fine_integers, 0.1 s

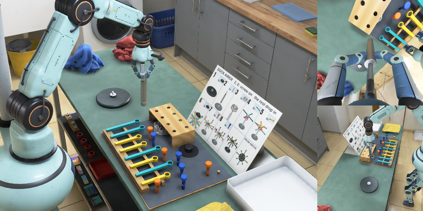R 501 179 244, 0 0 -100, -100 -5 0, 18, tips 0 -18 145, 16 10 146, -12 8 145. Base. Camera -156 -1247 1158, 38 74 -56, 89 -46 0
50073,17878,24365,-22801,21601,45,1816,0,-1782,14535,1595,1031,14600,-1231,753,14516,0,0,0

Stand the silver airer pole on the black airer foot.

48648,23889,23765,-23920,20395,178,2324,0,1148,12749,-2003,-1286,11505,2131,-1092,11627,1,9,0
